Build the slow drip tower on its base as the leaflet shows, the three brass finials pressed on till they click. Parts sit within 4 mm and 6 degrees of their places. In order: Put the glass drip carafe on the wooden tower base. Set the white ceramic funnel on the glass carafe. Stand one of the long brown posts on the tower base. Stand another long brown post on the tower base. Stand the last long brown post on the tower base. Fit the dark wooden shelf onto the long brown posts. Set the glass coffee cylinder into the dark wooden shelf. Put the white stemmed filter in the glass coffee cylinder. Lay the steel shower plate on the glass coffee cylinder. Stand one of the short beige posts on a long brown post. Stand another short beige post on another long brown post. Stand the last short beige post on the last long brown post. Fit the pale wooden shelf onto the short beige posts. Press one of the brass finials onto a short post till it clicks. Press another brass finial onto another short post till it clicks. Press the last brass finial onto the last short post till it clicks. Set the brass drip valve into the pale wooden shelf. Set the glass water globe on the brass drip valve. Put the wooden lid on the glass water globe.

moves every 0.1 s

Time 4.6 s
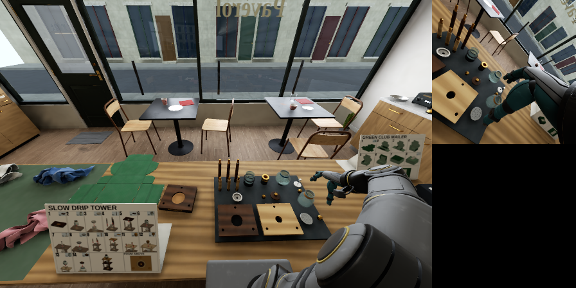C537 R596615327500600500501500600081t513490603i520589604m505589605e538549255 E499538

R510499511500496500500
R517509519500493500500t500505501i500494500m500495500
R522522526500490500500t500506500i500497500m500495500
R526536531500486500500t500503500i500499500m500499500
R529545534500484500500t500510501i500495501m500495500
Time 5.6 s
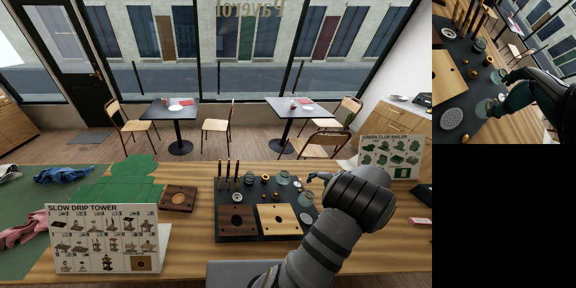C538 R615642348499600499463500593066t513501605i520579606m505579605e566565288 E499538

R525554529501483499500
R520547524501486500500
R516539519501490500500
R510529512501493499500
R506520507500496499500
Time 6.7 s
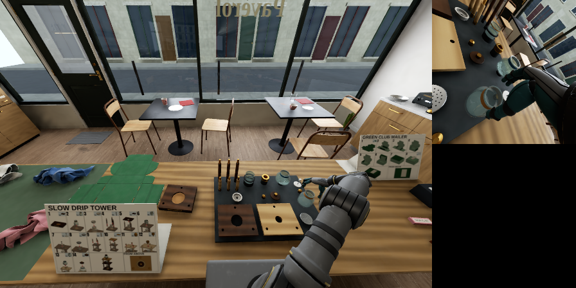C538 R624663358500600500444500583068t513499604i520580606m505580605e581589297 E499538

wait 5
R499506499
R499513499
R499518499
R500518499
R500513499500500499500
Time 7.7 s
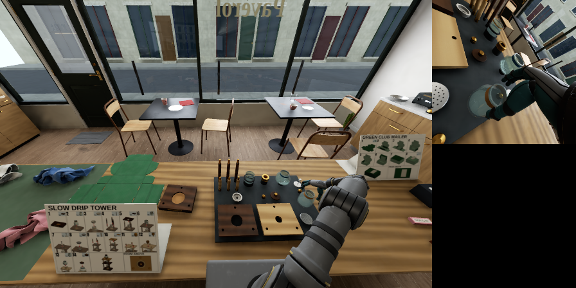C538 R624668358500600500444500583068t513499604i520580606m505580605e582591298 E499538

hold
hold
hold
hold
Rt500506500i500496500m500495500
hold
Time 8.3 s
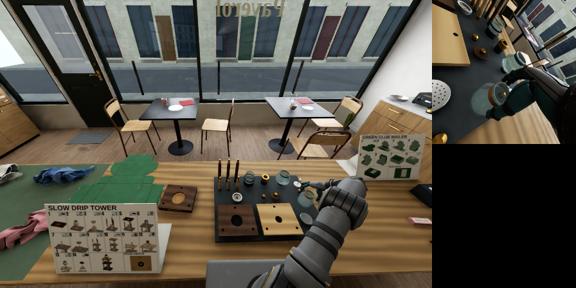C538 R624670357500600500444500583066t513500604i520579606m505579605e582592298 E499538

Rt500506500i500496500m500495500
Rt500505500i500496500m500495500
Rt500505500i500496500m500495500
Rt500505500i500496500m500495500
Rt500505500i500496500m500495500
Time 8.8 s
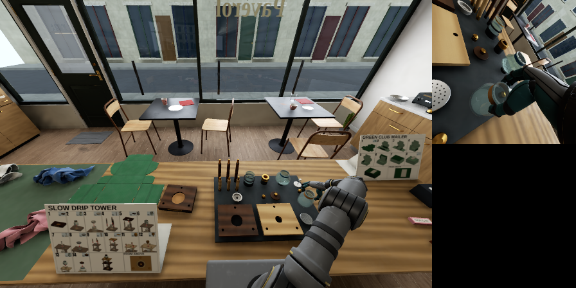C538 R624670357500600500444500583050t513509604i520572606m505570605e582592298 E499538

Rt500505500i500496500m500495500
Ri500496500m500498500
Rt500499500i500496500m500501500
Ri500495500
Rt500504500i500499500m500497500
Rt500514498i500496499m500493498
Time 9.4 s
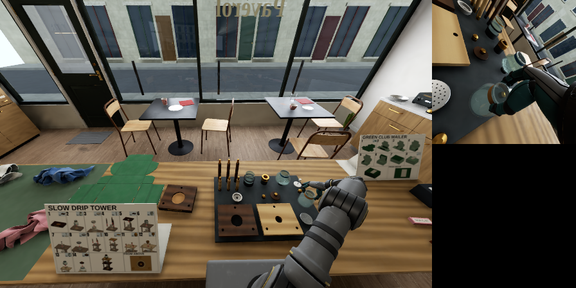C538 R624670357500600500444501583044t513511605i520567606m505568605e582592298 E499538

Rt501521497i499493499m500490498
Rt501521496i499491499m500490498
Rt501521496i499489499m500489498
Rm500488497
hold
R500498501i499490498
R498491501500499500500
R495482501
R482473500500497500500
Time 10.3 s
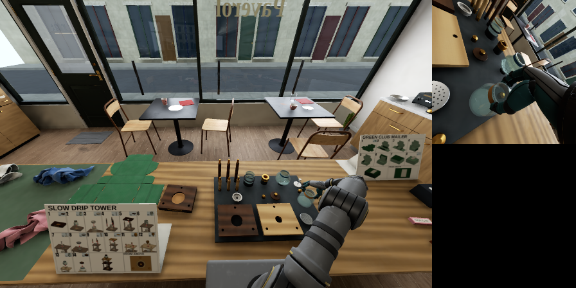C538 R624668358500600500444500583041t513513605i520566605m505567605e581590298 E499538

R468469501500496500500
R451471501500494500500
R440475502500493500500
R433481502500492501500
R431486502500491501500t502522496
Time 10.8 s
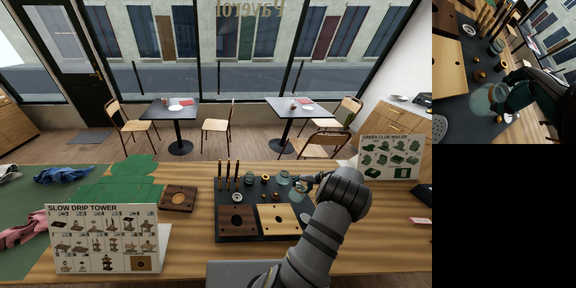C538 R605657359501600500438500578041t513513605i520566605m505567605e570574296 E499538

R430490501500491501500
R430492501500491500500e468475493
R430494501500491500500
R429496502499491500500
R429497502499490501500
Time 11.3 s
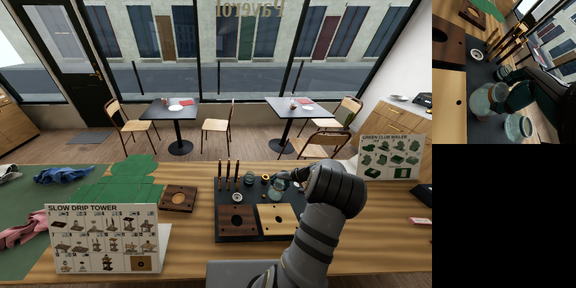C538 R576654360501600501428500570041t513513605i520566605m505567605e557563292 E499538

R430498502499490501500
R430499502500490501500
R430500502500490500500
R430500502500490500500
R430501501500490500500
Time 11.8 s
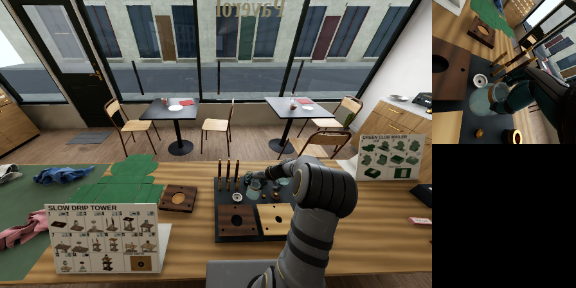C538 R546654362501600500419500558041t513513605i520566605m505567605e548559291 E499538

R430501501500490501500
R430502501500490501500
R430503502500490501500
R430503502500490500500
R430503502500491500500
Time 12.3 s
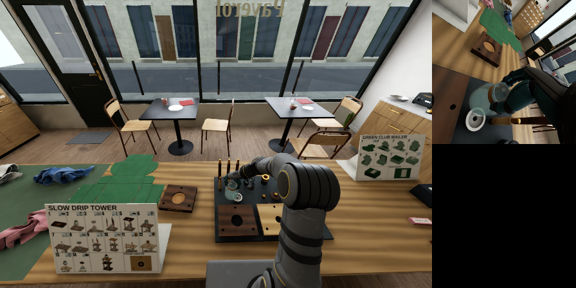C538 R517655363500600500411500546041t513513605i520566605m505567605e541559293 E499538

R430503501500491500500
R430504501500491501500
R431505502501491501500e475512514
R431505502501491501500
R431506502501491500500
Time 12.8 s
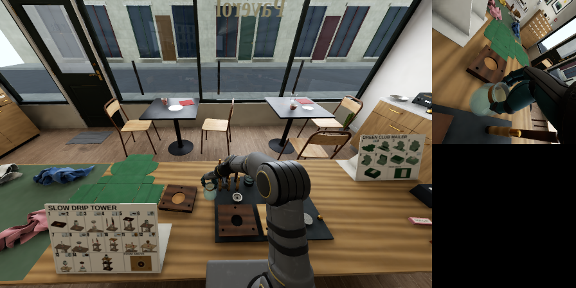C538 R488657364500600500406500534041t513513605i520566605m505567605e532563298 E499538

R430506501500491500500
R431506501500492501500
R432506501500492501500
R436507501501493501500
R444507502501494500500
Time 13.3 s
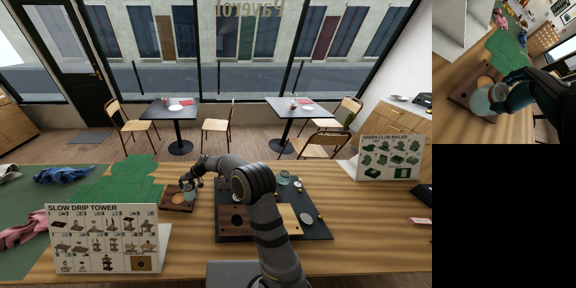C538 R460660366500600500403500522041t513513605i520566605m505567605e519572305 E499538

R455506501501496500500
R468505501500497501500
R480504501500498501500
R489502501
hold
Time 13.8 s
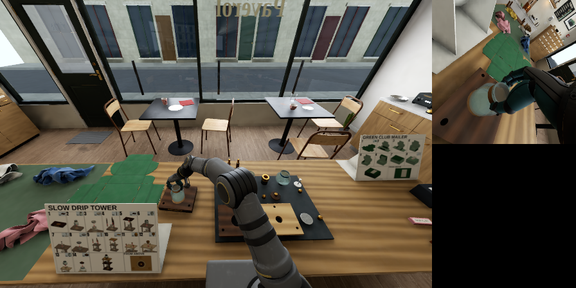C538 R446663366500600500402500518041t513513605i520566605m505567605e511580307 E499538

hold
hold
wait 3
R503498501
hold
hold
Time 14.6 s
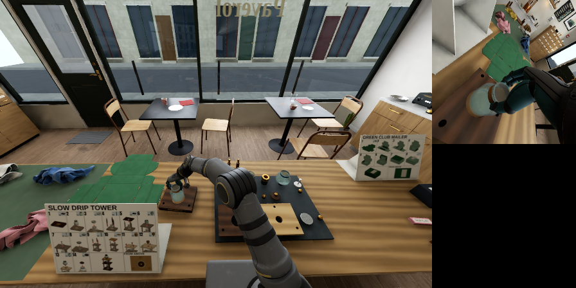C538 R446663366500600500402500518041t513513605i520566605m505567605e511580307 E499538

hold
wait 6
R501500499
R500502499501500499500
R500503498
R500505498501500499500
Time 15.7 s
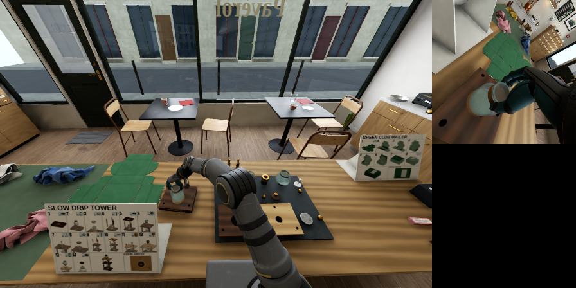C538 R446664366501600501402501518041t513513605i520566605m505567605e511580307 E499538

R501505499501500499500
R501506499
R501506500
R500506500
R500505500
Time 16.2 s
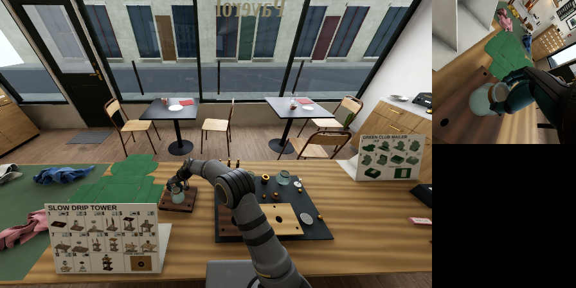C538 R445667366502600501402501518041t513513605i520566605m505567605e510581308 E499538

R501505500
R501504500
Rt502522495m500490498
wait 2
Rt501511498i499495499m500495499
Rt500499500i500499500m500499500
Rt500499500i500501500m500501500
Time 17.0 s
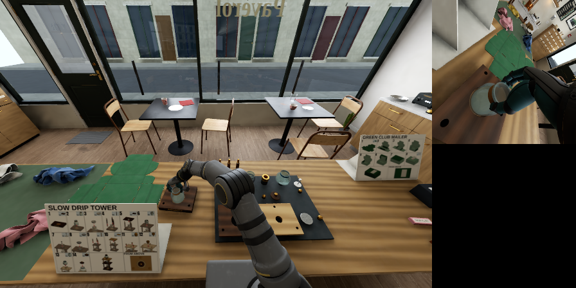C538 R445668366502600502402501518043t513511605i520567605m505567605e510582308 E499538

Rt500499500i500502500m500502500
Rt500499500i500502500m500502500
Rt500498500i500503500m500503500
Rt500491500i500508500m500507500
Rt500493500i500506500m500506500
hold
Rm500501500
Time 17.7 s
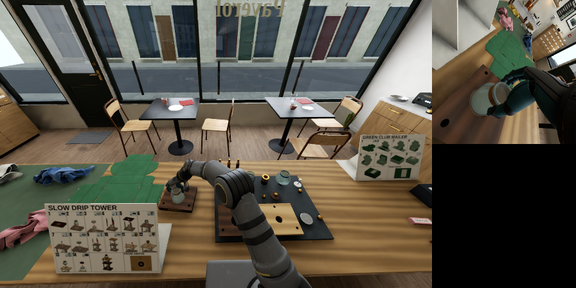C538 R445668366502600501402501518059t513503605i520575605m505575605e510582308 E499538

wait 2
R501491500t500494500i500506500m500506500
R502482500i500507500
R509473500i500505500
R518470500
R535475500e518476490
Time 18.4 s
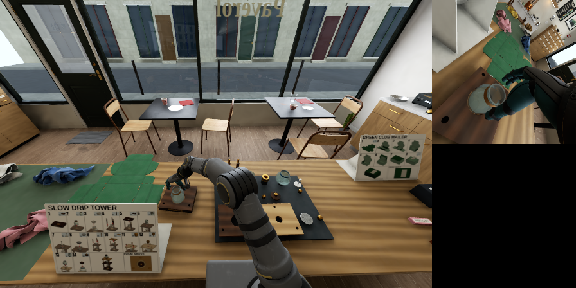C538 R448661366502600502402501518071t513497605i520581605m505581605e512578306 E499538

R550483501e525476492
R561494501499500500500e530479494
R566501501e532484497
R567507500e532488499
R568511500499500500500e531492500
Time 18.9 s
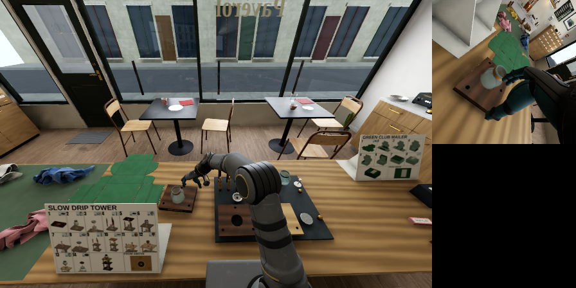C538 R471659366501600501402501518072t513497605i520582605m505581605e524569303 E499538

R567513500e530495502
R567516501499500501500e528499503
R566517501
R566519501
R565521500
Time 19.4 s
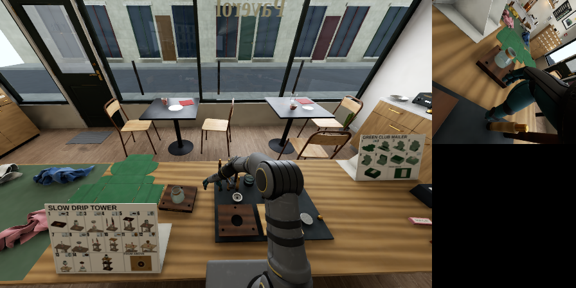C538 R498665366500600501402500518072t513497605i520582605m505581605e536569304 E499538

R564522500
R562523500499500500500
R558523501
R549522501
R538520500
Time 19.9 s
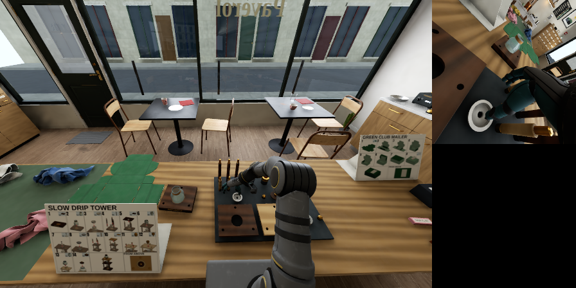C538 R523675365500600500402500518072t513497605i520582605m505581605e547573307 E499538

R526516500
R516512500
R509507500
R504503500
hold
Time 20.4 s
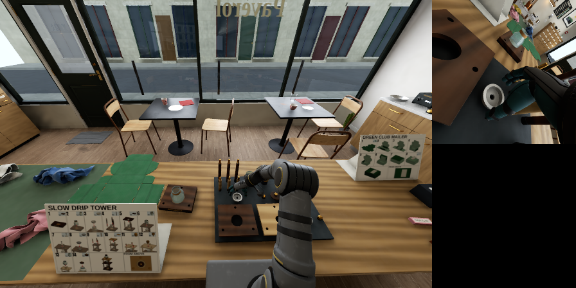C538 R530679365500600500402500518072t513497605i520582605m505581605e550577309 E499538

hold
hold
hold
hold
R499500500
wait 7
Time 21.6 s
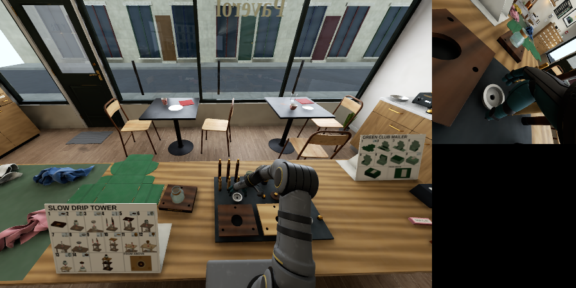C538 R530680365500600500402500518072t513497605i520582605m505581605e550577309 E499538

R500505500
R500510499
R500514499
R501513500
R501509500
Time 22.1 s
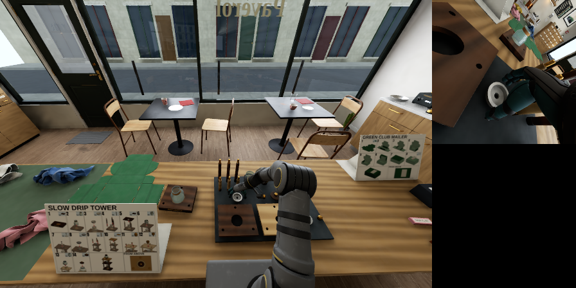C538 R530684365500600500402500518072t513497605i520582605m505581605e551579310 E499538

hold
R500501500
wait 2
Rt500504500i500495500m500495500
hold
Rt500504500i500495500m500495500
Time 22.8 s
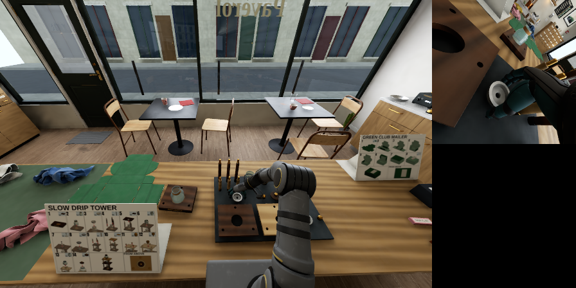C538 R530685365500600500402500518065t513500605i520578605m505578605e551580311 E499538

Rt500504500i500495500m500495500
Rt500504500i500495500m500495500
Rt500504500i500495500m500495500
Rt500504500i500495500m500495500
Rt500504500i500495500m500495500
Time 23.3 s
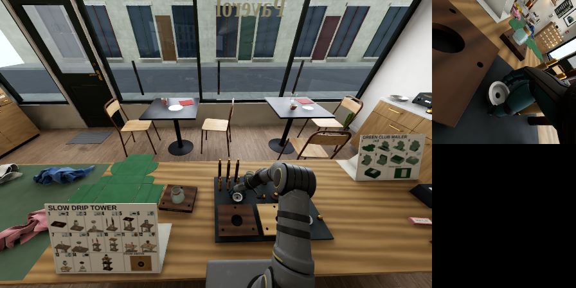C538 R530685365500600500402500518052t513506605i520570605m505571605e551580311 E499538

Rt500504500i500495500m500495500
Rt500502500i500499500m500499500
Rt500508500i499497500m500497499
Rt500515499i499494500m500494499
Rt500517498i499493499m500492498
Rt501517498i499491499m500491498
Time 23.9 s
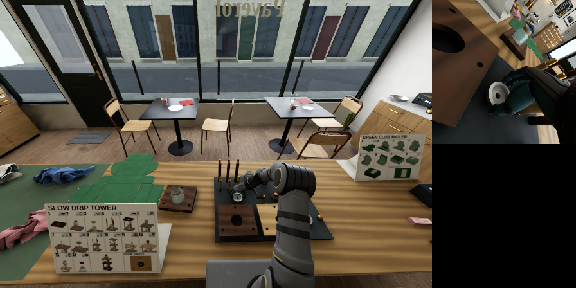C538 R530685365500600500402500518048t513508605i520568605m505569605e551580311 E499538

Rt501517498m500490498
hold
hold
R497491500
R492482500
R479473500
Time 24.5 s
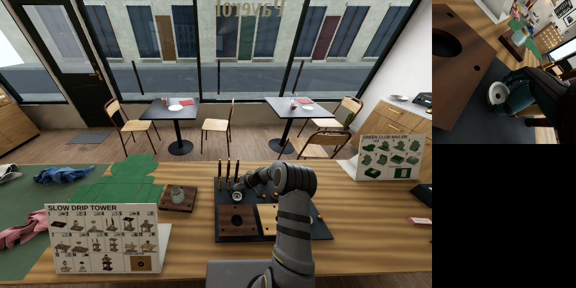C538 R528681365500600500402500518048t513508605i520568605m505568605e550578310 E499538

R465470500
R451469500
R442469499e471482490
R436471499
R434473499
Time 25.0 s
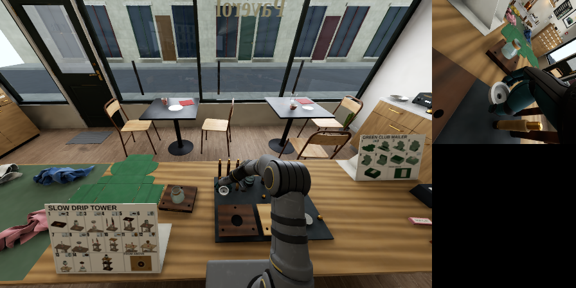C538 R507669365500600500402500518046t513508605i520567605m505568605e541571306 E499538

R433475499
R433477500
R432478499
R431480500
R431482499
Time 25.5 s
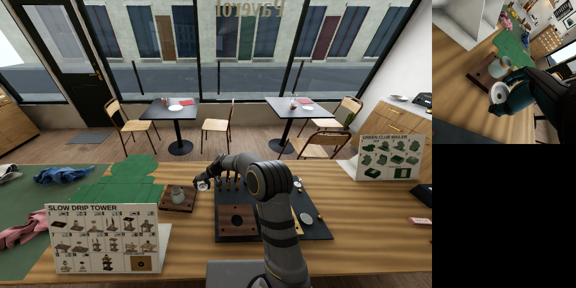C538 R478660366500600500402501518046t513508605i520567605m505568605e529569304 E499538

R431484499
R432487499
R435490499
R444496499
R455501499
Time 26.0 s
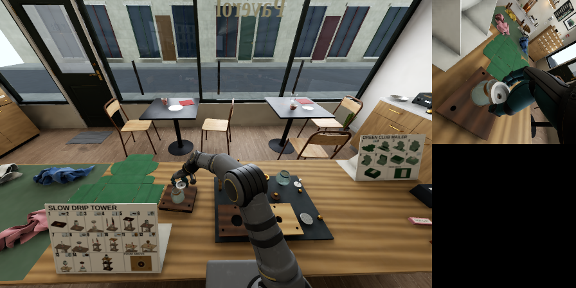C538 R452656366501600499402501518046t513508605i520567605m505568605e516574305 E499538

R470506500
R483508500
R492506500
R498503500
hold
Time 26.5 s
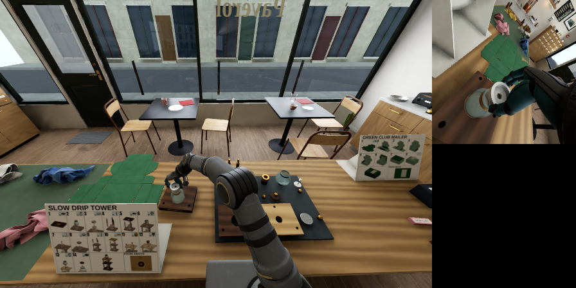C538 R445659366500600500402500518046t513508605i520567605m505568605e511578306 E499538

hold
hold
hold
hold
R502498501
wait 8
R501501499501500500500
R501503499502500500500e498498497
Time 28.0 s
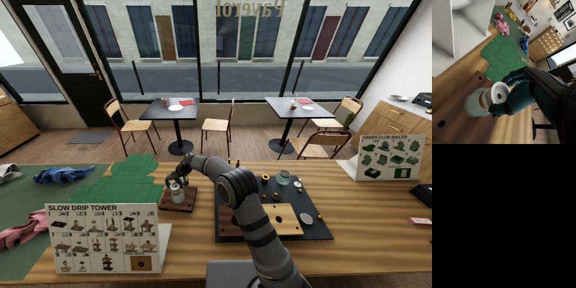C538 R445659366500600500402500518046t513508605i520567605m505568605e511578306 E499538

R501505498503500500500t500517498i500492499e498498497
R500505498e498499498
R500506498502500500500e499500500
R500506500e500501501
R501507500e500503502
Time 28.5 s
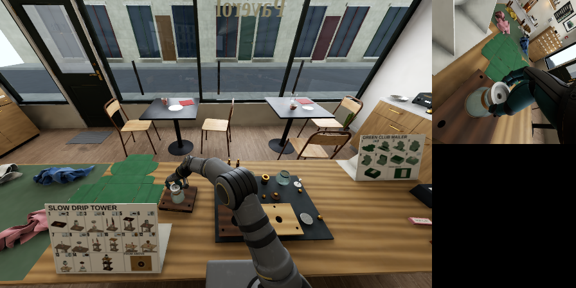C538 R445661366500600503402500518046t513508605i520567605m505568605e511578306 E499538

R501507500e500503502
R501506500e500503502
R501506500e500503502
R501505500e500503502
Re500502501
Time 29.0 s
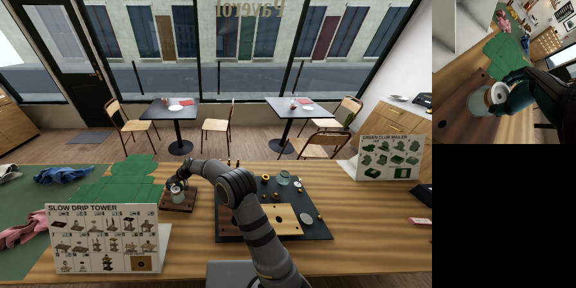C538 R445664366500600503402500518046t513508605i520567605m505568605e511579306 E499538

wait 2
R501500500t500509500i500496500m500495500
Rt501500500i500499500m500499500
Rt500499500i500501500m500501500
Rt500499500i500502500m500502500
Rt500499500i500503500m500502500
Rt500498500i500503500m500503500
Rt500493500i500509500m500508500
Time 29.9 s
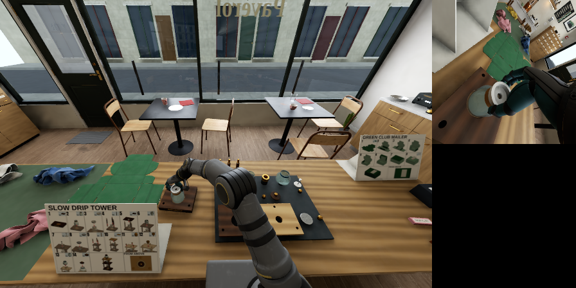C538 R445665366500600503402500518052t513506605i521570605m505571605e511579307 E499538

Ri499509500m500508500
hold
hold
Ri500501500
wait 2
R502491500
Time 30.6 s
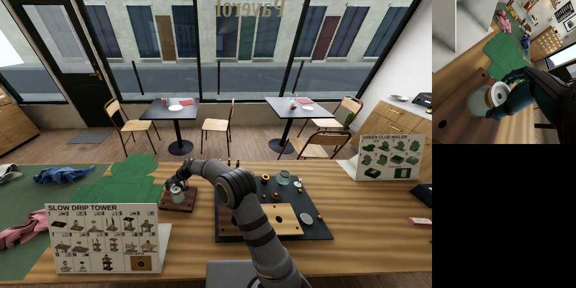C538 R445665366500600503402500518067t513499605i520579605m505579605e511579307 E499538

R504481501500501501500
R514471506500504501500
R526466513499508501500
R539464521499511500500
R548466525499514500500
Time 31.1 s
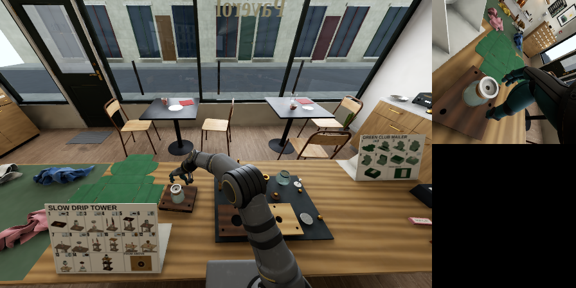C538 R454653370500600503404499527067t513499605i520579605m505579605e515573304 E499538

R554468528499516500500
R556471529499517500500
R557473530499517500500
R558476531499517500500e514492496
R559477532499517501500e513495499
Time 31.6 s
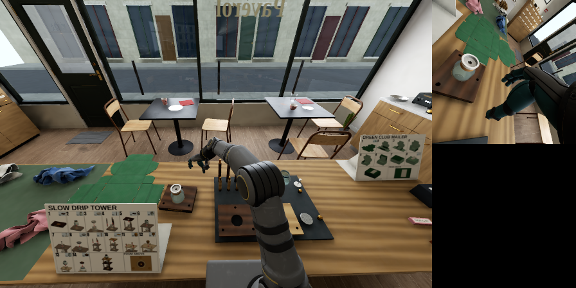C538 R477641382500600502413499549067t513499605i520579605m505579605e523567301 E499538

R559479531499517501500
R559481531499516500500
R556485529499515500500
R548489525499512500500
R539494521500509500500
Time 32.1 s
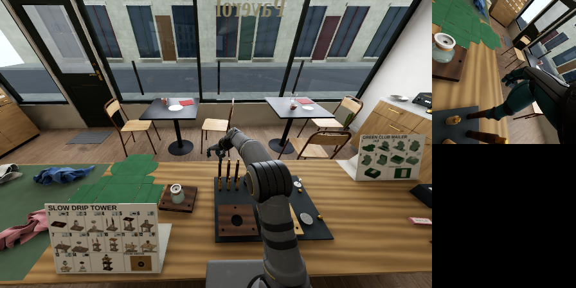C538 R499635393499600500425499566067t513499605i520579605m505579605e528567302 E499538

R527499515500506500500
R518503509500504500500
R510503505
hold
hold
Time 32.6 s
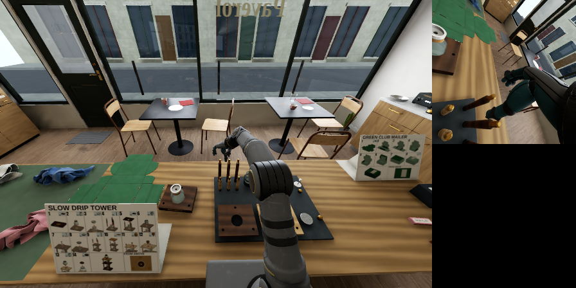C538 R506635396499600500428500570067t513499605i520579605m505579605e530569304 E499538

hold
hold
hold
hold
R500500499
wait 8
R501508499t500505500i500495500m500495500
R501518499t500511500i500489500m500489500
R501530499t500511500i500488500m500488500
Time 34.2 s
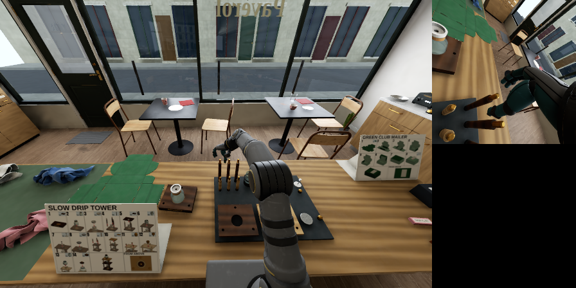C538 R505639396499600500428500570053t513506605i520571605m505571606e530569305 E499538

R501535500500500499500t500511500i500489500m500489500
R501534500t500509500i500495500m500495500
R500529499t500503500i500496500m500496500
R500518500t500503500
Ri500497500m500497500
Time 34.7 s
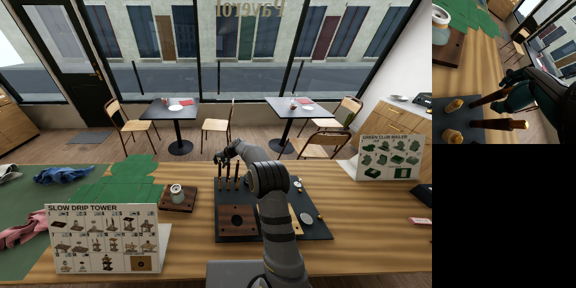C538 R505651396500600500428500570035t513515605i520563605m505562606e531573308 E499538

Rt500508499i500495499m500495499
R501500499t500501500i500499500m500500499
Ri500501500m500502500
hold
hold
Rt500506500i500494500m500494500
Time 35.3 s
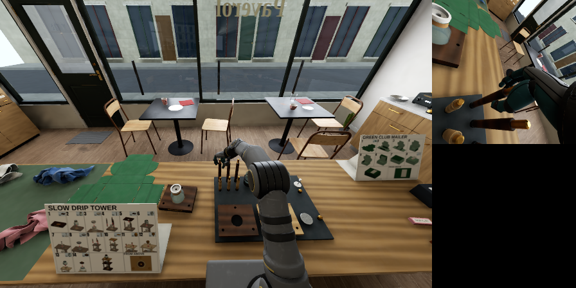C538 R505651396500600500428500570032t513517605i520561605m505562605e531573308 E499538

Rt500512500i500488500m500489500
Rt500504500i500499500m500499500
Rt501509498i499497499m500497499
Rt500503500i500496500m500495500
Rt500503500i500496500m500495500
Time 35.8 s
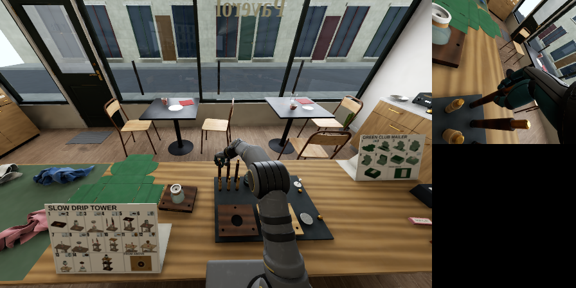C538 R505651396500600500428500570014t513527604i520553605m505553605e531573308 E499538

Rt499498500m500501500
Rt500505498i500500499m500500499
Rt501511497i499498499m500497499
Rt501511497i499497499m500495498
Rt501507498m500496498
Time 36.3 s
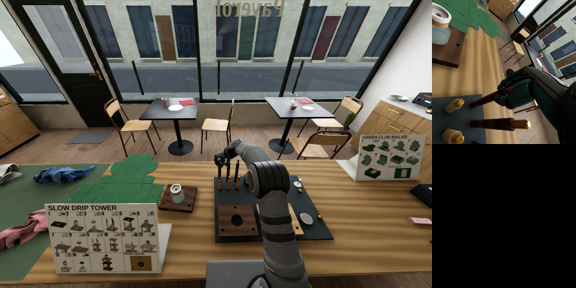C538 R505651396500600500428500570012t513529604i520553605m506554605e531573308 E499538

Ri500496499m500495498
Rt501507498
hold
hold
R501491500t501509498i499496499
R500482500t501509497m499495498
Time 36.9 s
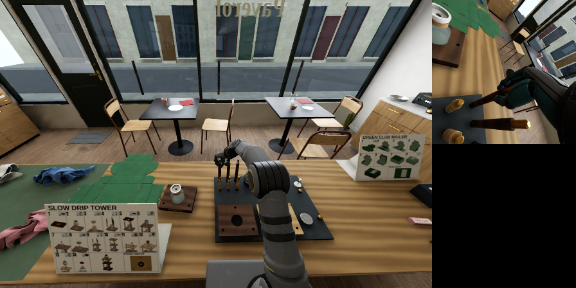C538 R505651396500600500428500570012t513529604i520552605m506554605e531573308 E499538

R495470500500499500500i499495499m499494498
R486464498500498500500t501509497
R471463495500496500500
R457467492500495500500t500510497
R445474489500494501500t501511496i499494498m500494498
